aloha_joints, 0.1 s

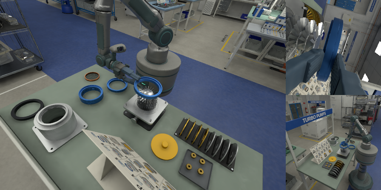R joints 13 44 131 64 87 -86, 350 154 217, -22 97 -8, -1 8 100, 18. Torso joints 241. Base. Camera 740 572 647, -53 -49 -69, -74 66 10
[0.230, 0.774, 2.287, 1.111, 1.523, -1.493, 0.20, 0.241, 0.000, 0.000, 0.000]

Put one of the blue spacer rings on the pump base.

[0.195, 0.800, 2.294, 1.143, 1.510, -1.520, 0.00, 0.241, 0.000, 0.000, 0.000]
